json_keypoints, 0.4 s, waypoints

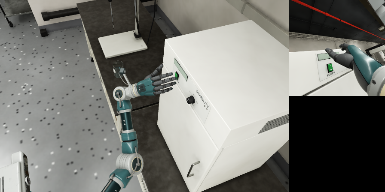R 725 -236 1580, 72 -70 1, -46 -46 76, 49, tips 70 64 103, 25 128 111, 4 129 121, -15 110 121, -33 95 105. Camera 71 -424 2266, 58 26 -77, 42 -91 0
{"arm": {"points": [639.3, -152.2, 1579.3, 741.1, -220.1, 1554.2, 709.4, -251.9, 1606.6], "thumb": [70.3, 64.5, 103.5], "index": [25.0, 127.7, 111.4], "middle": [3.9, 129.3, 120.8], "ring": [-15.0, 110.2, 120.6], "little": [-33.3, 95.0, 105.2]}}

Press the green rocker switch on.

{"arm": {"points": [639.3, -152.3, 1579.4, 736.0, -225.2, 1562.7, 714.5, -246.8, 1598.2], "thumb": [62.5, 97.3, 79.1], "index": [23.4, 133.5, 107.8], "middle": [3.8, 141.9, 112.8], "ring": [-17.4, 138.9, 103.6], "little": [-40.0, 121.4, 87.2]}}
